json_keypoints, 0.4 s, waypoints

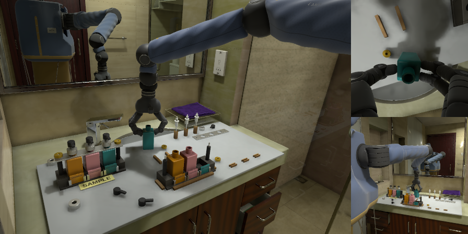R 952 -326 887, 0 0 -100, 52 85 0, 48, tips 0 -38 161, 15 33 160, -15 33 160. Base. Camera 192 242 1348, 67 -65 -37, -68 -73 6
{"arm": {"points": [952.1, -325.9, 1006.9, 934.3, -355.0, 887.0, 970.0, -297.1, 886.8], "thumb": [0.0, -37.7, 160.7], "index": [15.2, 32.8, 160.4], "middle": [-15.2, 32.8, 160.1]}, "base": [0.0, 0.0, 0.000]}

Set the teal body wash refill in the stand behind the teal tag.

{"arm": {"points": [946.0, -327.1, 1014.7, 933.0, -349.0, 894.7, 958.9, -305.3, 894.7], "thumb": [0.0, -28.2, 159.6], "index": [15.2, 26.4, 157.6], "middle": [-15.2, 26.4, 157.3]}}
